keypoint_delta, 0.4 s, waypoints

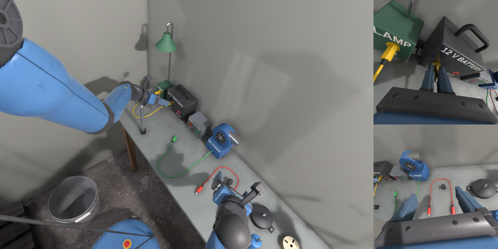R 227 566 214, 33 65 69, 82 16 -54, 94. L -17 683 682, 78 55 29, 56 -43 -71, 13. Camera 1554, 11 77 62, 99 -14 0

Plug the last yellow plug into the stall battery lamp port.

R500500500 L511498509491506511506495492
